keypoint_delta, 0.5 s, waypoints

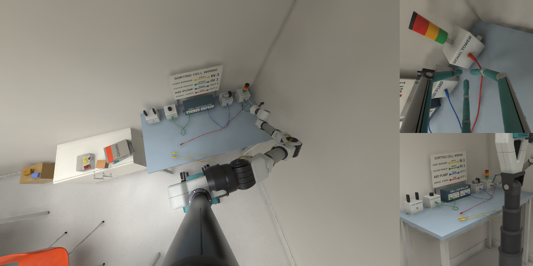R 422 1107 725, -29 60 75, 22 80 -56, 23, tips 0 -18 200, 15 9 199, -16 9 200. Base. Camera 1180, -1 93 36, 100 1 0

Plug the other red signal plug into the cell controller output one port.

R367498407409493437424488457t500501500i500500500m500500500 B500500500
